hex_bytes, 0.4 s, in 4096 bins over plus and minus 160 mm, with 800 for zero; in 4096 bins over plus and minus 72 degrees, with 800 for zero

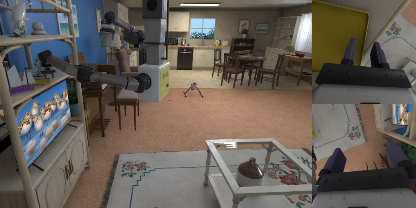R -416 80 1844, -14 95 -27, -99 -12 8, 94. L -794 347 1523, -21 88 42, 89 0 45, 35. Base. Camera 1539, 0 35 94, 100 -1 0

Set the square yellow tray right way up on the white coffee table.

8008008008008008000007B48128577FC80080A9FB800800800
